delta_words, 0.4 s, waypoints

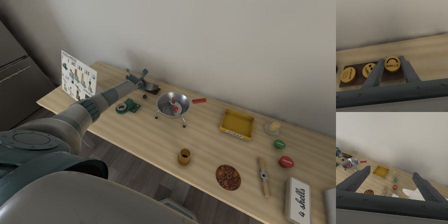R 517 82 20, 9 55 83, 99 5 -15, 128. L -110 710 830, 34 66 67, 89 1 -45, 48. Base. Head 27 51. Camera 762, 0 78 63, 100 0 0

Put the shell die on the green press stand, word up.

R near 1 tipaway 0 L left 41 up 49 near 53 tipaway 0 close 14 B500500500
